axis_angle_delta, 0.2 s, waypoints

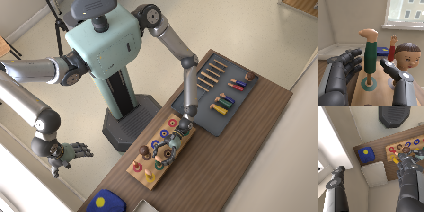R 431 -442 462, 0 0 -100, 0 100 0, 126, tips 0 -75 145, 23 74 147, 0 74 147, -23 74 147. L 568 -134 135, 22 -98 -1, -98 -22 -3, 43, tips 0 31 145, 23 -30 147, 0 -30 147, -23 -30 147. Base. Camera 882 -292 1454, -37 24 -90, 64 76 -6

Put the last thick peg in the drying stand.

right position: 0.0 0.0 0.0; rotation: -1.00 -0.07 0.00 0.1; index: 0.0 0.0 0.0; middle: 0.0 0.0 0.0; ring: 0.0 0.0 0.0
left position: -0.9 2.8 0.1; rotation: 0.70 -0.46 -0.55 5.4; gripper: 4.5; thumb: 0.0 0.0 0.0; index: 0.0 -0.1 0.0; middle: 0.0 -0.1 0.0; ring: 0.0 -0.1 0.0
base: 0.0 0.0 0.0
